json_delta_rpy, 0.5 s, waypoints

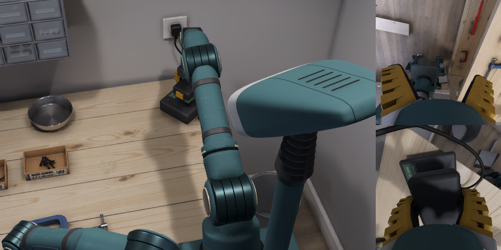R 3 -817 108, 0 0 -100, -63 77 0, 65. L 528 -86 226, 0 0 -100, 0 -100 0, 87. Camera 370 641 1468, -17 -67 -72, -97 22 2

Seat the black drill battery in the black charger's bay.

{"right": {"position": {"x": -0.6, "y": 0.4, "z": -11.5}, "rotation": {"roll": 0.4, "pitch": 0.3, "yaw": 0.0}, "grip": 0.63}, "left": {"position": {"x": 0.0, "y": 0.2, "z": 0.0}}}
